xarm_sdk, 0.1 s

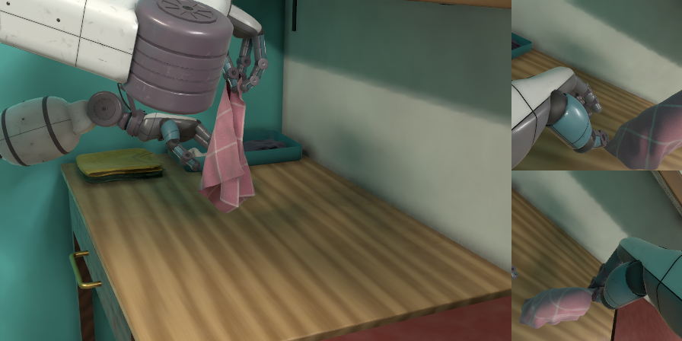R 632 11 331, 1 -18 -98, 100 9 -1, 0, tips 18 53 153, 31 61 154, 6 65 154. L 599 159 136, 37 -77 -53, -91 -42 -1, 37, tips 22 -29 153, 30 -87 154, 6 -86 155. Base. Camera 288 -1158 543, 30 91 -30, 95 -31 1
right.set_servo_cartesian([632.5, 10.9, 331.1, -179.6, 10.3, 95.1])
right.set_gripper_position(0)
right.move_thumb(17.7, 52.9, 152.7)
right.move_index(30.6, 61.1, 154.5)
right.move_middle(5.5, 64.9, 154.1)
left.set_servo_cartesian([599.3, 158.9, 135.6, -178.6, -58.1, -66.1])
left.set_gripper_position(263)
left.move_thumb(21.6, -29.2, 153.3)
left.move_index(29.7, -86.7, 154.2)
left.move_middle(6.1, -86.2, 154.6)
base.move(0.0, 0.0, 0.0)

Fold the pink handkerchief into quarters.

right.set_servo_cartesian([632.4, 10.9, 331.1, -179.6, 10.3, 95.2])
right.set_gripper_position(2)
right.move_thumb(26.1, 89.2, 135.1)
right.move_index(28.0, 36.2, 142.1)
right.move_middle(6.8, 52.6, 148.3)
left.move_thumb(21.6, -28.8, 153.2)
left.move_index(29.7, -87.3, 154.1)
base.move(0.0, 0.1, 0.0)
